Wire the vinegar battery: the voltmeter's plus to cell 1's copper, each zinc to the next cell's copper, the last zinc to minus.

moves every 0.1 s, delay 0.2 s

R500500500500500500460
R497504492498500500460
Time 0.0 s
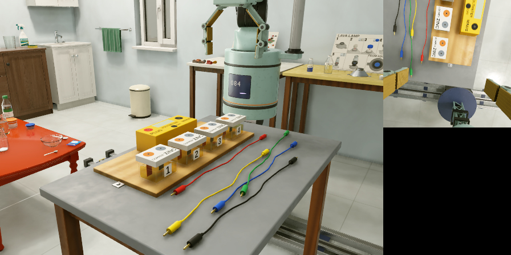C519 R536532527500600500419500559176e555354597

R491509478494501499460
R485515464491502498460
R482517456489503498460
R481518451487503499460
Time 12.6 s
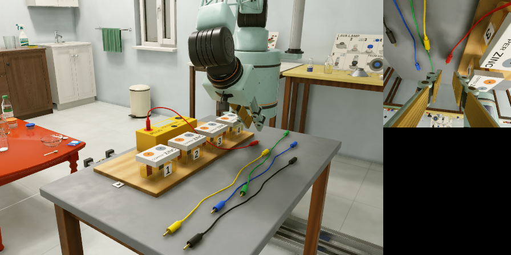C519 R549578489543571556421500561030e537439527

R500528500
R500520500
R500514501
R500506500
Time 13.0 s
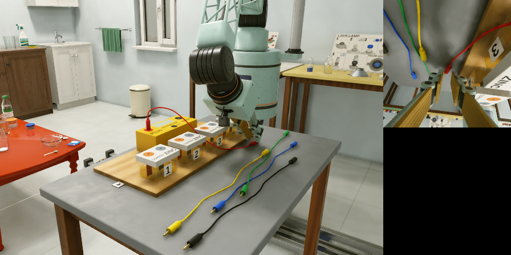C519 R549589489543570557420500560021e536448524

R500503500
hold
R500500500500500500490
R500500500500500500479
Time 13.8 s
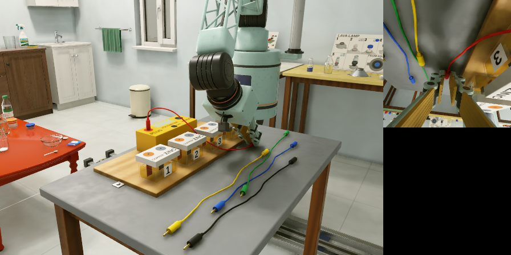C519 R549591489543571556420500560012e536449523

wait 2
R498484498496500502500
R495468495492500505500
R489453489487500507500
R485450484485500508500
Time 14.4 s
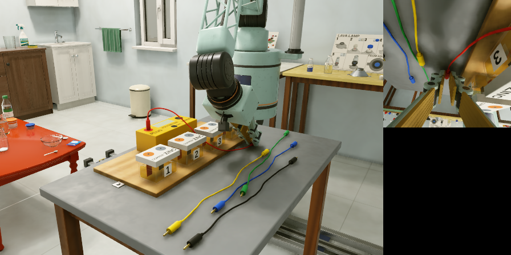C519 R549587489542573555420501560011e537440526

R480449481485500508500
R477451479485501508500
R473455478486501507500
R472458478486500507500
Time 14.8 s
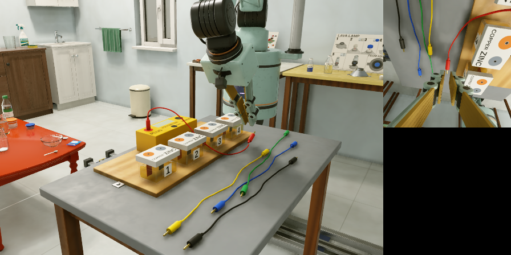C519 R542567482533587537420505560007e538413539

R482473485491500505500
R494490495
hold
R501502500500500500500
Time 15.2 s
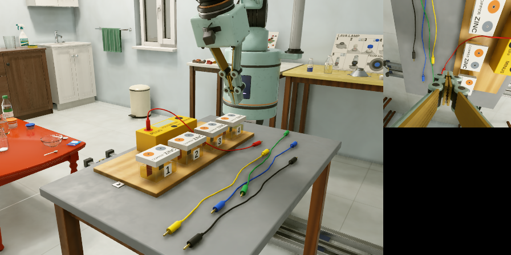C519 R533552475526594522420508560000e538402547

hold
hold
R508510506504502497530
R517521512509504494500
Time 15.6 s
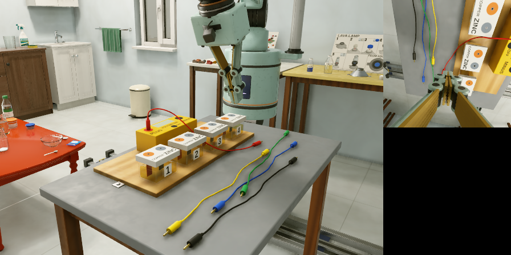C519 R533553475526594522420508560000e538402547

R526532518513505492500
R531532522515506490500
R531532522516506490500
R525533519516506490500
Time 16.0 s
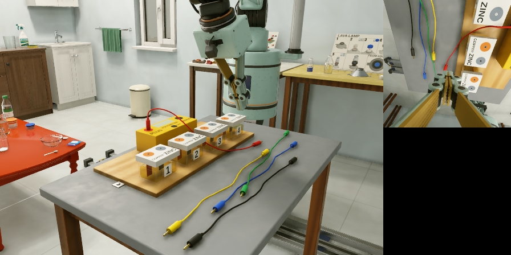C519 R541562481535588532425506565000e537414539

R518531514514505490500
R510526507512504492500
R504516503507503495500
hold
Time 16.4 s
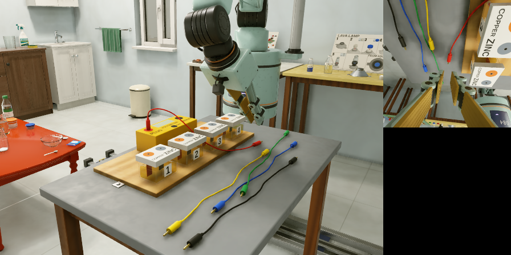C519 R550573487547576545430501571027e535428532

hold
hold
R500514501500500500491
R500527501
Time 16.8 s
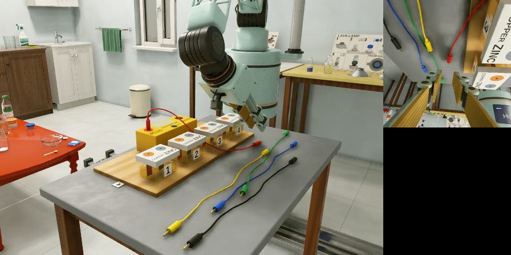C519 R551577488551571548432500573030e533436529

R500532501
R500525501
R500517500
R500511500
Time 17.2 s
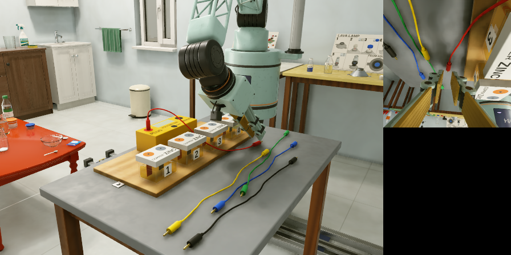C519 R551587488552570549431500573021e532444526

R500504500
hold
hold
R500500500500500500479
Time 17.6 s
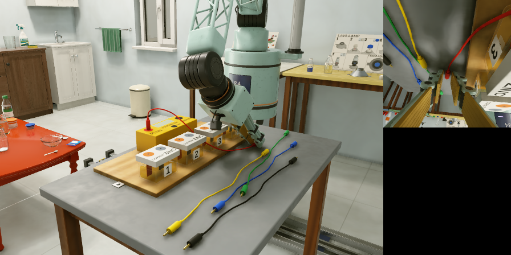C519 R551591488552570549432500573021e532446526

hold
hold
hold
hold
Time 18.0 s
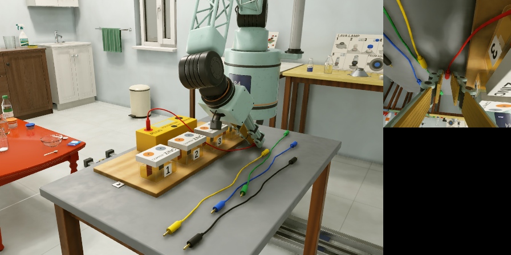C519 R551591488552571549432500573013e532446526

hold
R500498499499500500500
R498484497496500502500
R494468495492501505500
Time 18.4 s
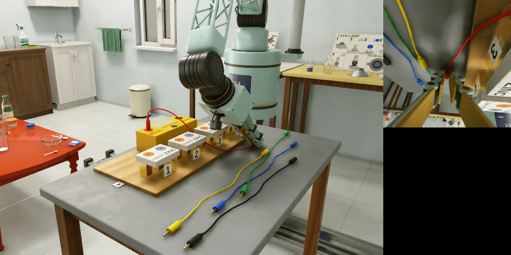C519 R551591488552571548432500573012e532446526

R488455491488501508500
R483450486487500509500
R479449482487499509500
R476452479487499509500
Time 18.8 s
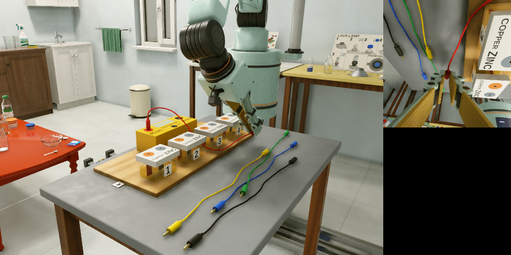C519 R547574484546581536432505573012e534423535

R472455478486500509500
R469456478486500509500
R467458478486500509500
R464461478486500509500
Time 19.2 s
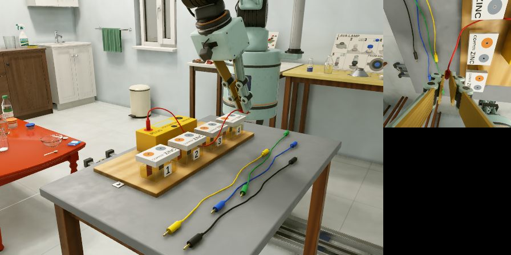C519 R535555476535592519431511571012e535403547

R461465478486501509500
R457467478485501509500
R455472479485500509500
R452475480485500510500
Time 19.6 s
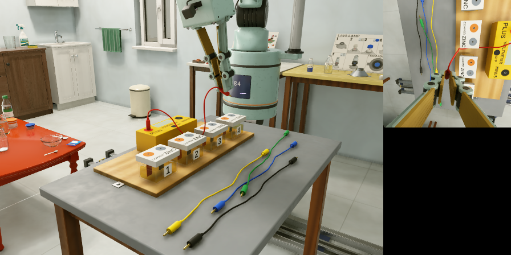C519 R519539466523597500430517569012e533390558

R449480481485500510500
R448484481486500511500
R447489481486500511500
R446493480485500512500
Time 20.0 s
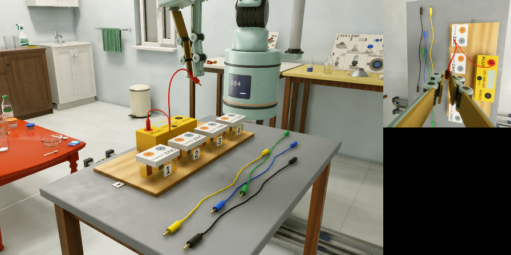C519 R498530458511597480427521565012e529384566

R446500480484500513500
R449507479484500514500
R460520478484500515500
R474530478485500517500
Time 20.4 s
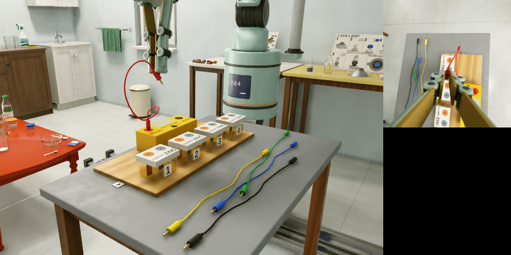C519 R476529450496592461423522559012e523384569

R493541479487502518500
R510547480489503517500
R520551483492503516500
R522551489495502515500
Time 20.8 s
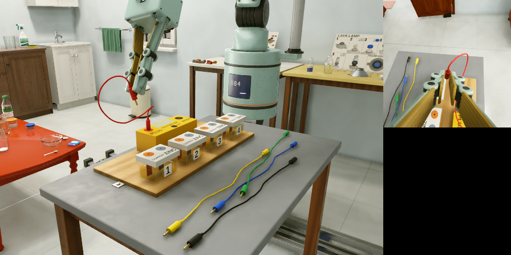C519 R470541441480582447419516556012e523388564

R519547492498503514500
R516544493499503512500
R509529498500502508500
R505513500
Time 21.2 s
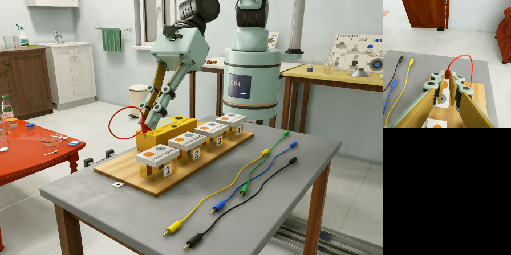C519 R478562435461572443419502559012e533404547

hold
hold
hold
hold
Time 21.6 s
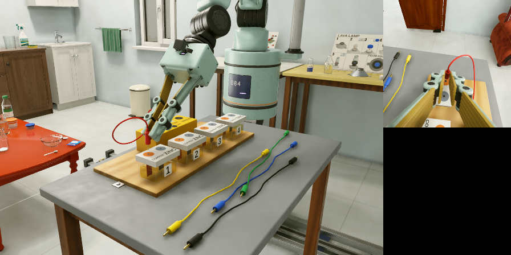C519 R479565435458571443419500559012e535406545

hold
R501501500
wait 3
R500504499499500500500
R500507499
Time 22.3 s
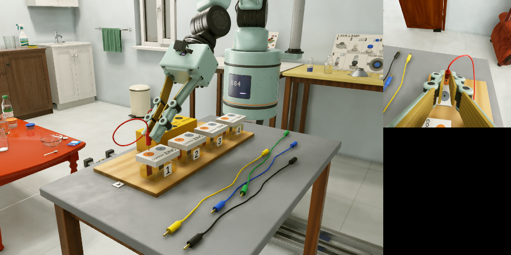C519 R479566435458571443419500559012e535406544

R499509499
R500509500
R500510500
R500511500
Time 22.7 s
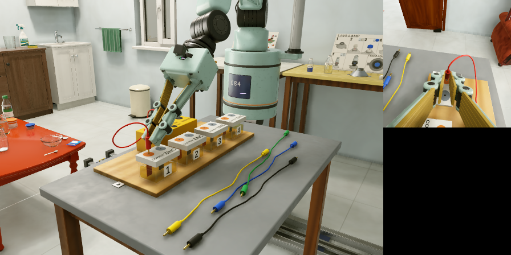C519 R479569435458570442419500559012e534409543

R500513500501500499500
R500514500
R501514500
R501513501
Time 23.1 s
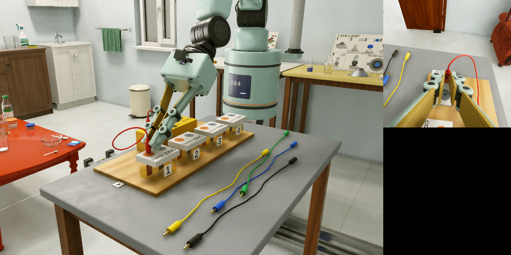C519 R479571435458569442419500559012e534411542

hold
hold
hold
hold
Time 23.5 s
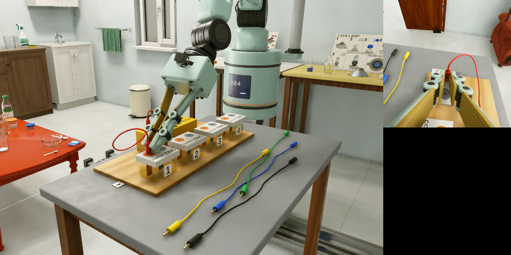C519 R479572435457569442419500559012e534412541

R501504500501500499500
R501502500500500500510
R501501500500500500509
hold
hold
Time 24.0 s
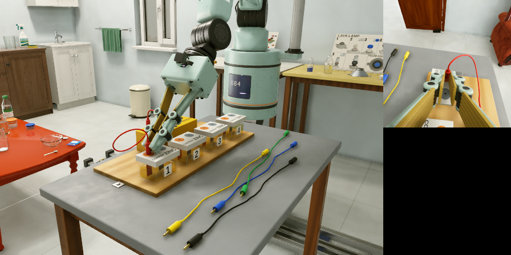C519 R479572435457569442420500559012e534412541

R499499500
R498488498501499499500
R496476495
R494476493501500499500
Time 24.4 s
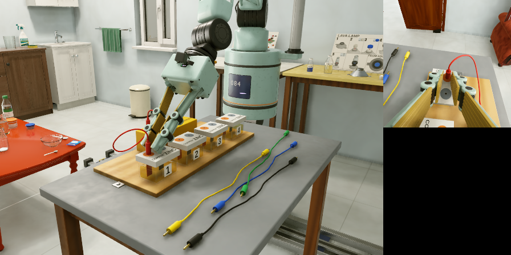C519 R479572435457569442420500559021e534412541

R494487491
R496497493
hold
hold
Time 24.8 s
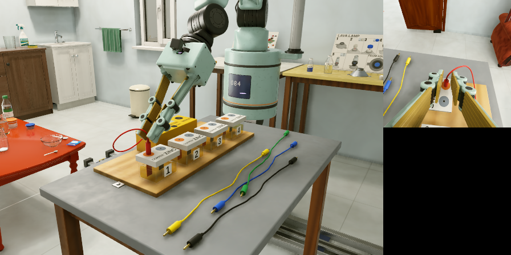C519 R477564432458571443419500559021e534407544

R500500500500500500487
hold
hold
hold
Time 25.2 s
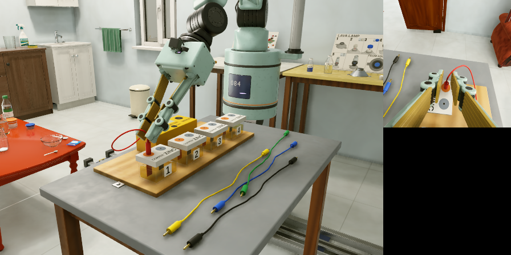C519 R477564432458571443419500559021e534407544

hold
R500500500500500500497
hold
hold
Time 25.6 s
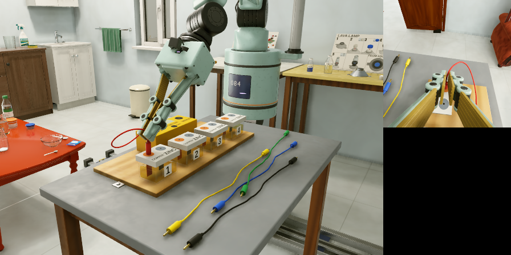C519 R477564432458571443419500559006e534407544

R500501500
R500504500
R500508500
R500509500
R500511501
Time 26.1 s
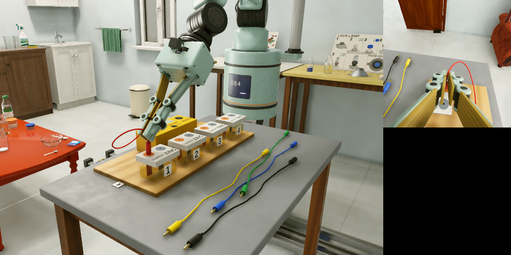C519 R477564432458570443419500559005e533408544

R500512501
R500514500
hold
hold
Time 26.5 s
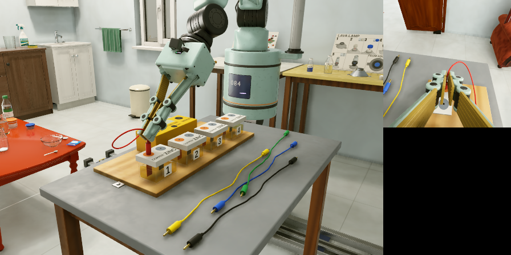C519 R477564432458570442419500559005e534408544

R500508500501500500500
R500502500500500500518
R501501500
R500501499
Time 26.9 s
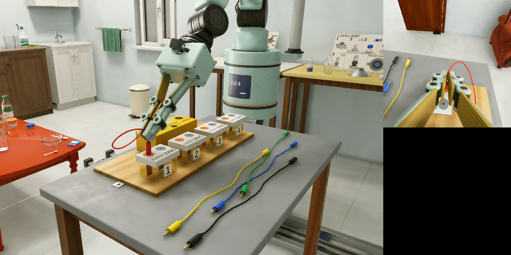C519 R477564432457569442419500559005e534408544

hold
hold
hold
R502498502
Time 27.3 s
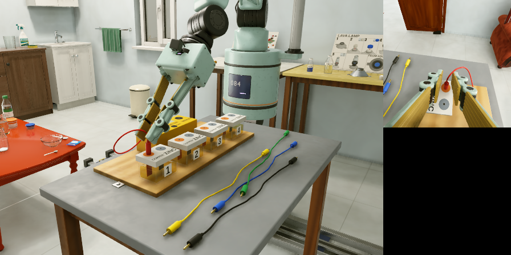C519 R477564432458570442419500559024e534408544

R508489508500503500500
R516478512500507500500
R524474505500508500500
R527479493501508500506
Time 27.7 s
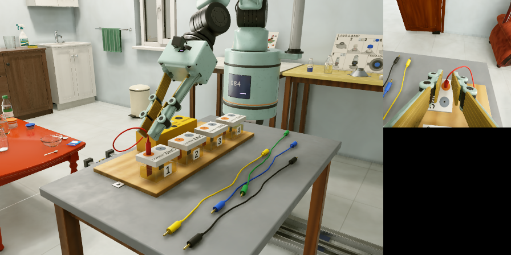C519 R480560434456569443422501562024e537404546

R525492475502506501500
R521503459502503501500
R515514449501499501500
R510519447500497501500
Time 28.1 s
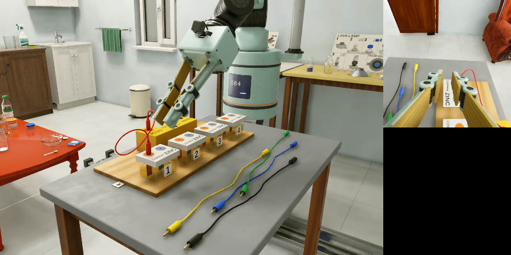C519 R489555428451570448427500568028e546402545

R507519448499496501500
R506521448498495500500
R505522448497494501500
R504524449496494501500
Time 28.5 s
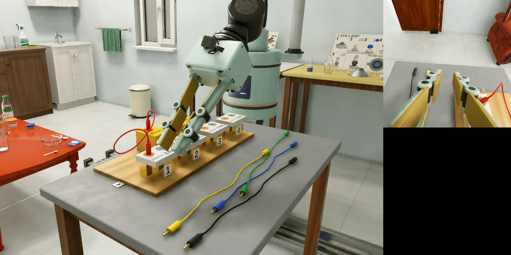C519 R494563406452571448425498566030e550417534

R503527458497495500500
R501528471498495499500
R499520483498496499500
hold
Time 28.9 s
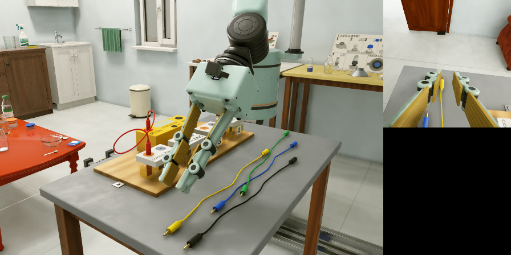C519 R496575387457571445420499561030e549440523

hold
hold
hold
R500500500
